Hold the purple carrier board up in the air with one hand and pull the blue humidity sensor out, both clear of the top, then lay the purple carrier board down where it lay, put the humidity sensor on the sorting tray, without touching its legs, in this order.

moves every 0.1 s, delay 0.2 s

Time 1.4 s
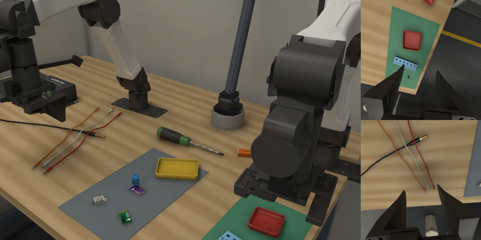C527 R421598441502600501583499445075 L545600361500600502584501445075

hold
L493501504501496499500
L482502509501490498492
L463503516501479497500
L441504523500469496494
L424507529500459496500
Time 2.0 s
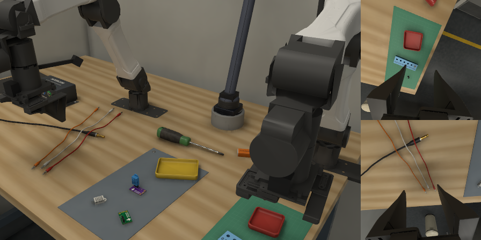C527 R421598441502600501583499445075 L542600362500600502586501450067

L417509534499452496495
L417512538499447497500
L419513540499444497495
L417516539498442498500
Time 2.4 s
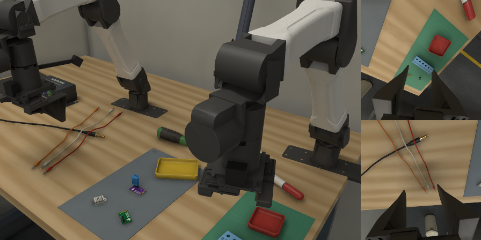C527 R421598441502600501583499445075 L519601372501600501598499479056

L414519537497441501500
L414523537497441502500
L417528540497441502497
L427527538498446502500
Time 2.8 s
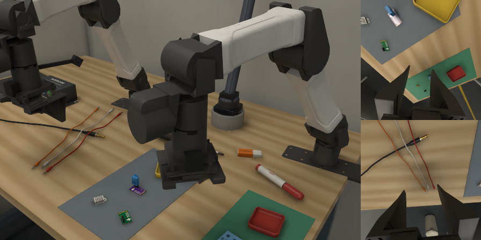C527 R421598441502600501583499445075 L496605385500600500597500525051

L441524531498453502500
L459518520499464502500
L475511508499474501500
L485507500
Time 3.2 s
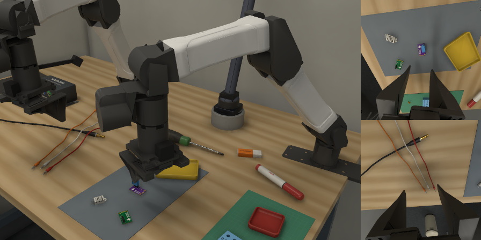C527 R421598441502600501583499445075 L478612398499600499579501561048

hold
hold
L495506496499496500500
L495506496499497500497
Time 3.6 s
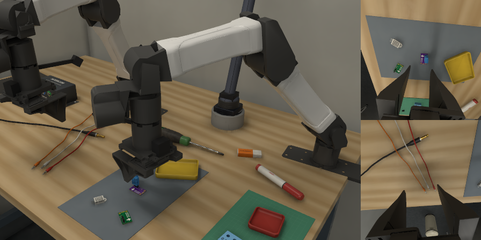C527 R421598441502600501583499445075 L476612399499600499571502571048

L498505498498498500497
L502505500498499500493
L504511502
L506520503498500499500
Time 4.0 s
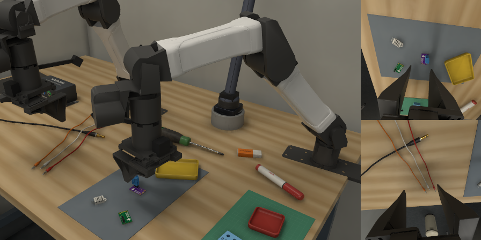C527 R421598441502600501583499445075 L475612399498600499570502572041

L504519503
L498512501
L493504500
L491496499497500506497
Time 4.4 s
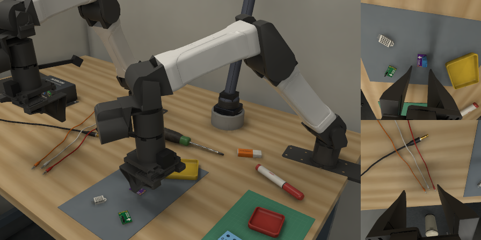C527 R421598441502600501583499445075 L479621400504600499570498572041

L492492499
L494491499
hold
hold
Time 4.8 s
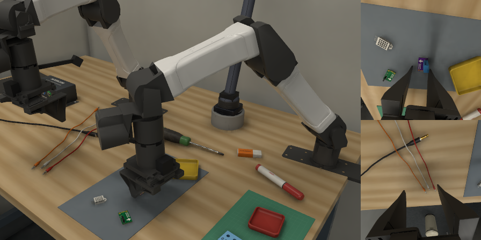C527 R421598441502600501583499445075 L478623400501600499570500571038

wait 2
L499492501
L499494501498499502500
L499494502498500503500
L499494503
L500502503499500501500
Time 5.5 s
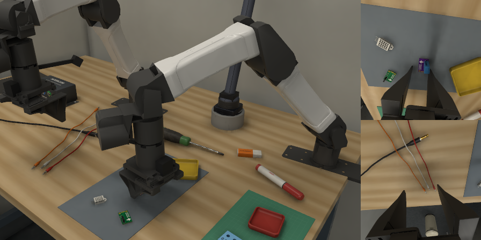C527 R421598441502600501583499445075 L478624400501600498570501571038

L502510504499500499497
L503513504500500497496
L503516504
L504519504500500496500
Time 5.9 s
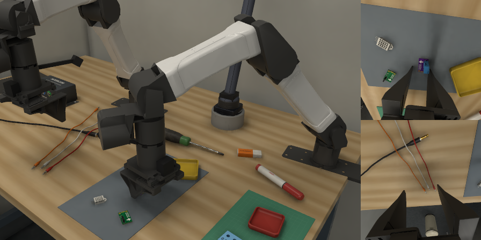C527 R421598441502600501583499445075 L478624400500600498570501571034

L504521504500500496497
L504521504500500496496
hold
L504521504500500496497
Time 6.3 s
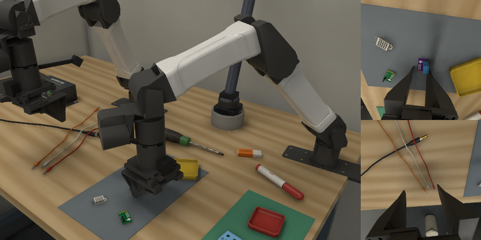C527 R421598441502600501583499445075 L478624400500600498570501571031

hold
L504521504500500496497
hold
L504521504500500496497
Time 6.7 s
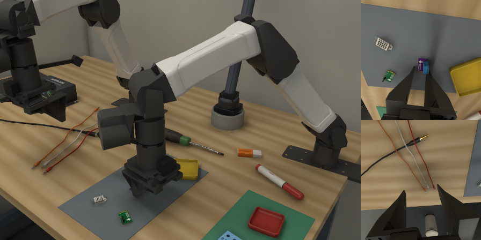C527 R421598441502600501583499445075 L478624400500600498570501571026

hold
L504521503500500496497
hold
L504521503500500496497
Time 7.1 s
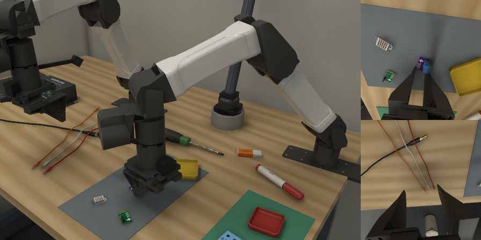C527 R421598441502600501583499445075 L478624400500600498570501571021

hold
hold
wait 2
L504521503500500496490
R500500499499502500497 L504517503500500496490
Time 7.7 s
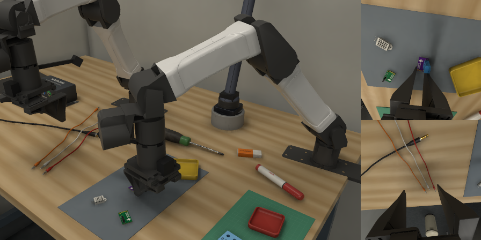C527 R421598441502600501583499445075 L478624400500600498570501571019

R503500496494509498500 L503498502500502498491
R508500490488519496492 L500477501499504501500
R515499482480534491500 L488463499501505508500
R521494474473546487493 L471455498503505517500
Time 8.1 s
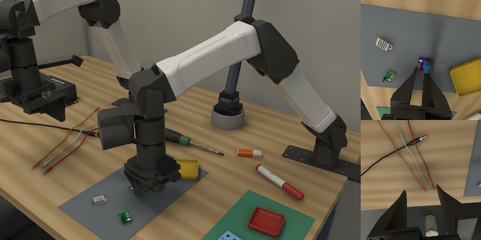C527 R422599441502600500582498443064 L478624400500600498570501571019

R523486465467555483500 L451468501507507526500
R524479459464559478492 L437485508511510533500
R523473456464559472500 L425489511513513541500
R521467457464557467492 L417484513512517548500
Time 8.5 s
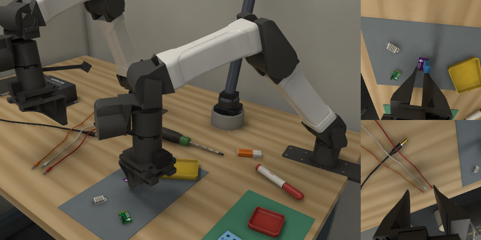C527 R427600439509598480555479419049 L472617400490599502572506569019

R519462462465553462500 L419478516511521551500
R517457470466548459493 L426472519509523552500
R517452479467542456500 L440469518506522547500
R516451485469536455495 L455470515504519540500
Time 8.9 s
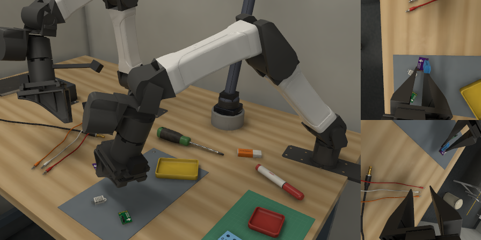C527 R434595432514584448500447415034 L452612404454587515574529561019

R518459483473526459500 L471477511502515529500
R518471479478518465500
R511490474486512475500 L492498504501507510500
R502505472493509484500
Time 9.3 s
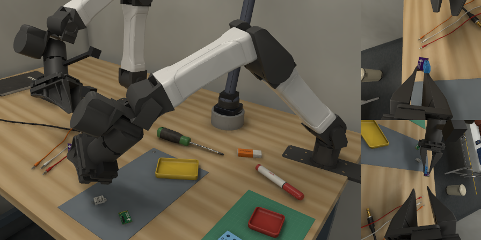C527 R441587430520561424452438438029 L439602408429565527568553551019

R498507476
R495508482
R496506490499503498500
L501514499
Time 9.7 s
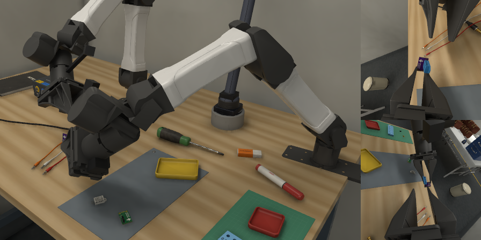C527 R442588423523552418438443446029 L438599409426560530566557549019

hold
L501514499
R500505498501501499497
R502507495501501500497
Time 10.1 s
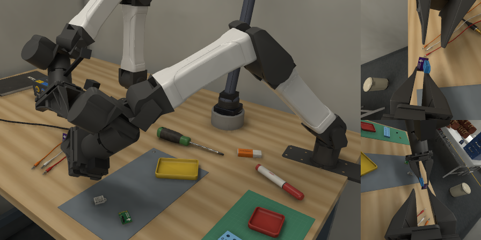C527 R441588422522551417437442448029 L438599409426560530566557548019

R504509491500501501500
R507512485500501502500
R508513480499502503497
R504510475497502504500
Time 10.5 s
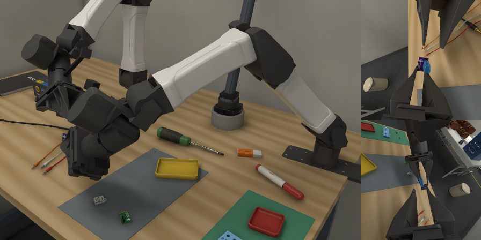C527 R442588420522550416438441448026 L438599409426560530566557548019

R498505472496503504500
R494502475
R493501480
R493497484
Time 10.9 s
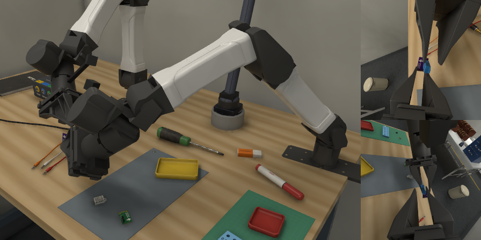C527 R445591415521550416439439449023 L438599409426560530566557548019

hold
R495495490497502502500
hold
hold
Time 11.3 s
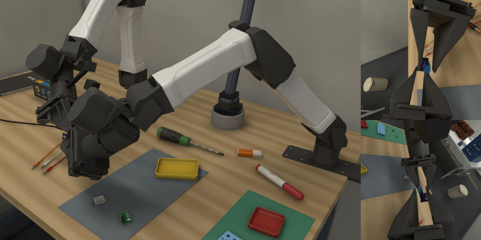C527 R444592412520549415439438450023 L438599409426560530566557548019

hold
R500504500499499501500
R501509504500497502500
R502512506500496502500
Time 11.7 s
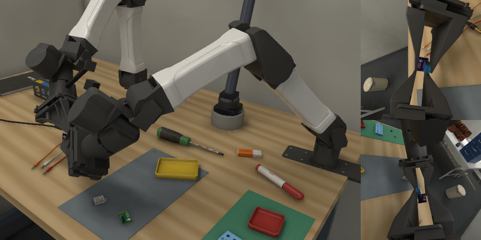C527 R444591411519548414439437451023 L438599409426560530566557548019

R502513506
hold
R502510504
hold
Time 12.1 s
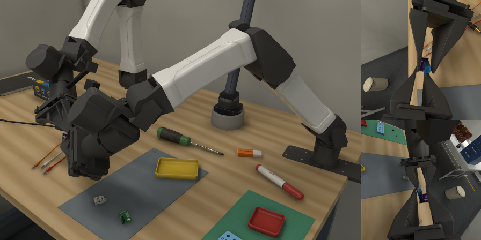C527 R444592412519549415442436450023 L438599409426560530566557548019

hold
R501506502500498500483
hold
hold
hold
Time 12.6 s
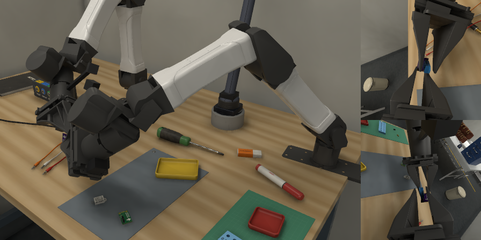C527 R444593413520549415442436450012 L438599409426560530566557548019

R501504502
R505496501498498499497 L500512500501500498500
R510487500497496498500 L499512502500499497500
R515481499495494498500 L499517503500498496500
R519476499493492497500 L500522503499498495500
R523472499491489497500 L500527502499497494500
R526468499489487497500 L500531502499497493500
R527467499489487497500 L500531502
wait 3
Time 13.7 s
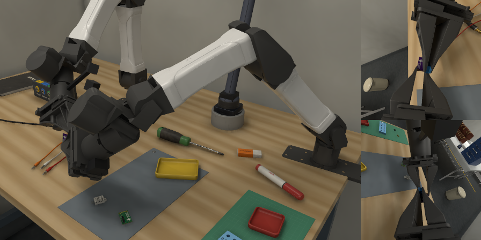C527 R445592412521548415442436449007 L437600410426560530567557548019

L500530502
R511477499
R504483500 L502521499
R499490507498499500500 L503516492500498496500
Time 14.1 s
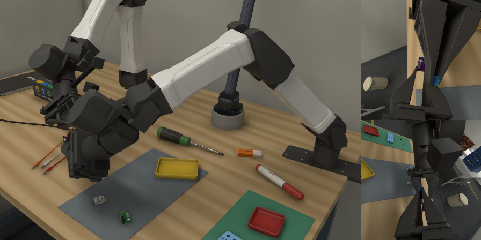C527 R451588413530543415445435448007 L437602410427562529567556548019

R497495515502501500500 L506513484500497494500
R505491521505498500500 L513510478501492489500
R518491524509494499500 L522508476502486481500
R540509522521488496500 L533512478500482471500
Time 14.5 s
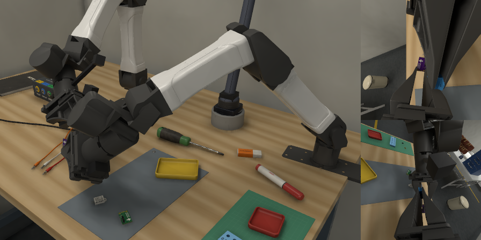C527 R450587414530543415445435448007 L438603409428563528567556549019

R559527521532483494500 L546515485498479462500
R576537525541478494500 L560512489495479457500
R584542536547475495500 L574509489493479453500
R580540549549475497500 L585503489490481452500
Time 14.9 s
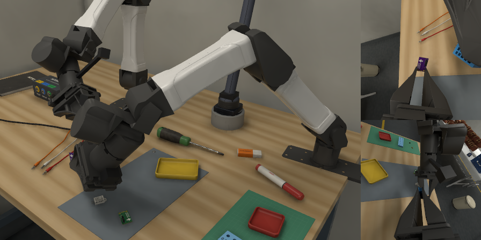C527 R460587418539553425449444434007 L445610404442579520572538558019

R570531558547476500500 L589500491489483453500
R550521552538482502500 L583506495490487459500
R531513541527487502500 L571516499492491466500
L548528499
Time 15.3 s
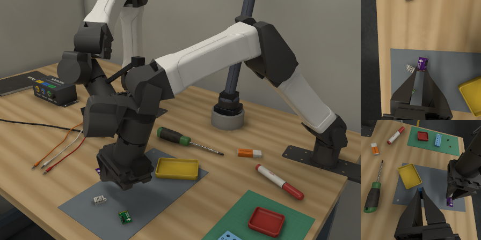C527 R485596427557574463469478408007 L465615401478597507572511569019

R504506516511497502500 L528540498496497486500
R500504508 L513537498
L502528496
L498522497498499500500
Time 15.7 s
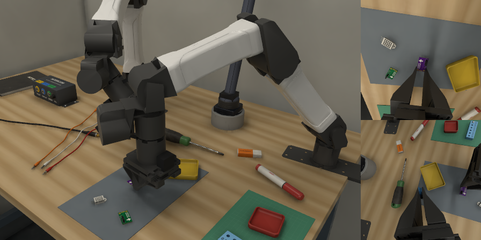C527 R491598435559579481476495403007 L480622401502600502569497572019

L499523497498499499500
hold
L499523498
hold
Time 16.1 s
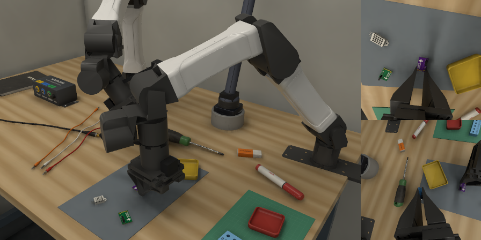C527 R491598436559579483476497403007 L480624400502600501569498572019

hold
L500500500500500500500
hold
hold
hold
L500500500
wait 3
L500500500500500500514
hold
R499500499
hold
L497498497498500501500
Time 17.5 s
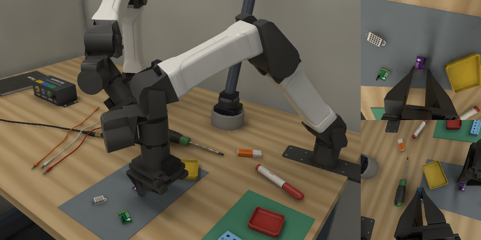C527 R491598436559579483476497403007 L481624401503600503569496572033

L497485496498501502500
L498472493498501503500
L499462481497500503500
R499501497501499503500 L501457466496498503500
R502507490504499508500 L508461445495493502500
R507516480508498515500 L518470428496489501500
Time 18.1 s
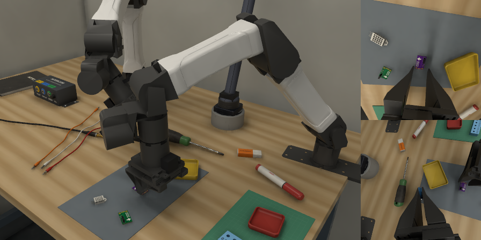C527 R491598436559579483476497403007 L480619400502600502569497572033

R513528464512496528500 L527478420496486500500
R517538454513495537500 L532485421497486499500
R515539455510496540500 L530491436498489498500
R509535465507498537500 L524495455499493497500
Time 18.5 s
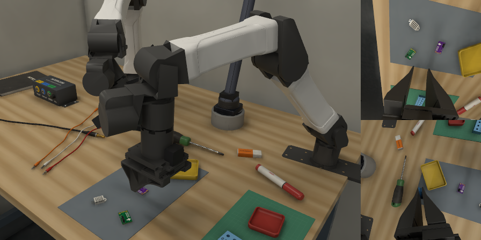C527 R494601430549587490481499402007 L482607379494600496560506580033

R499527483506501528500 L516499476500497497500
R493519493505502520500
hold
hold
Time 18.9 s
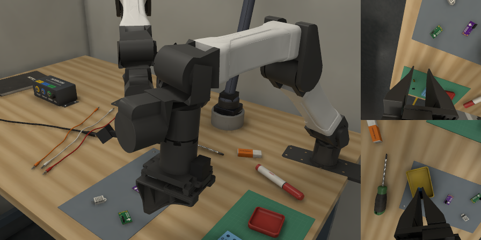C527 R501610418522597496487499401007 L488603364494600493551509585033

hold
hold
R505508501500494498500 L500507500
R512513503498486494500
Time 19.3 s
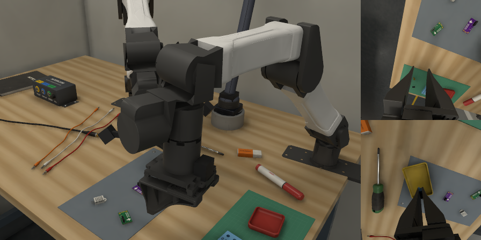C527 R499611419515599498486500401007 L489603364495600494552508585033

R517521506496479492500
R518529509496475491500
R515533510497478493500
R512531508498483495500
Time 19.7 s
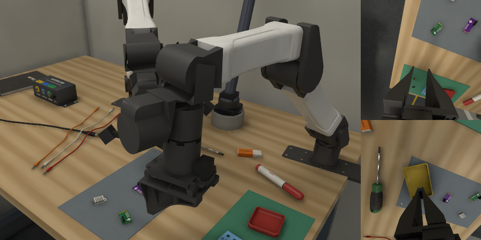C527 R501613419518598497495497400007 L489603364495600494552508585033

R509525504
R506521501
R505518501
R504516502
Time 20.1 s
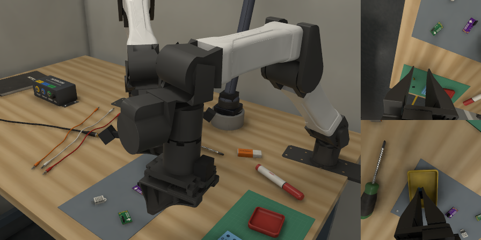C527 R503620421522598498509496401007 L489603364495600494552508585033

R504514503501497499500
hold
R503513503502498499500
hold
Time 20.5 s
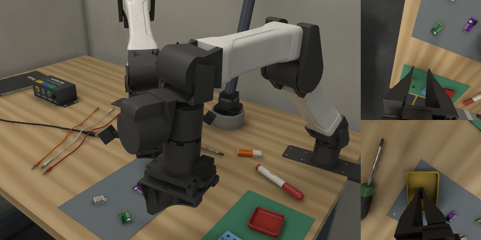C527 R503621421523597497511495401007 L489603364495600494552508585033

hold
R503513503502498499515
hold
R503513503
hold
R501500503501499499500
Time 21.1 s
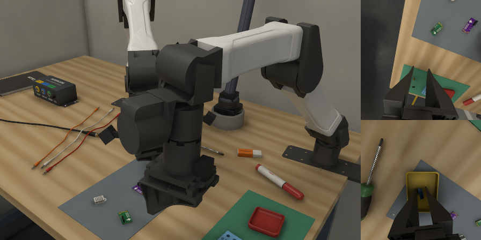C527 R503622421523597497511494401022 L489603364495600494552508585033

R497481501500500499500
R488464502499501501500
R475450506498501505500
R461439511497502509500
R447435520498502513500
R445443529501502515500
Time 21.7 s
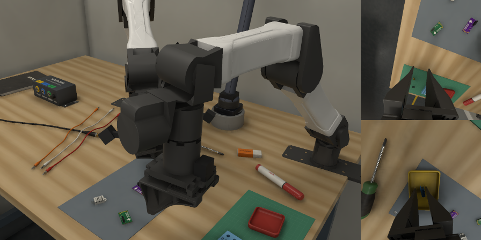C527 R500616421522598498510496401022 L489603364495600494552508585033

R451457534504501514500
R464472532505500512500
R477484524
hold
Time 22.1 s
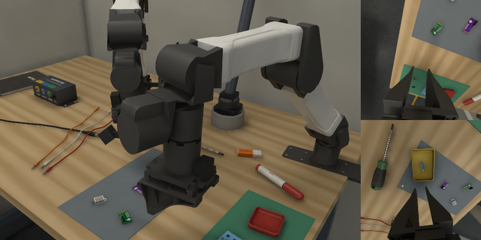C527 R486600426511599495507494400022 L489603364495600494552508585033

hold
hold
hold
hold
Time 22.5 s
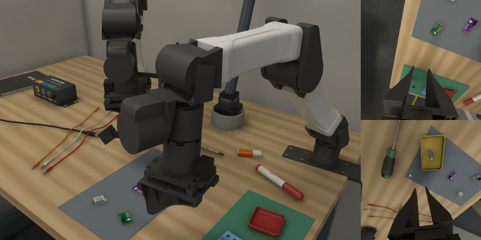C527 R483599431506600500507499400022 L489603364495600494552508585033

hold
hold
hold
hold
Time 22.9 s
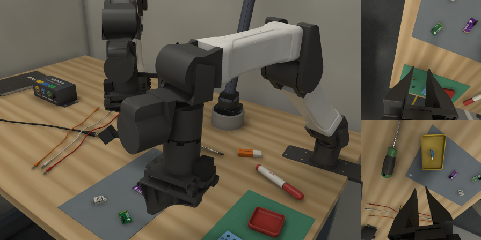C527 R483599431506600500507499400022 L489603364495600494552508585033

hold
hold
hold
hold
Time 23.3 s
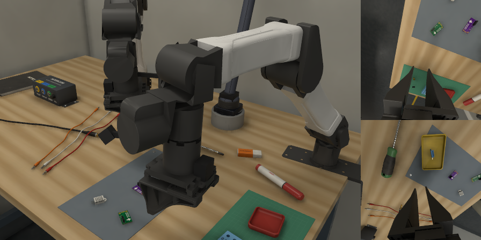C527 R483599431506600500507499400022 L489603364495600494552508585033

done
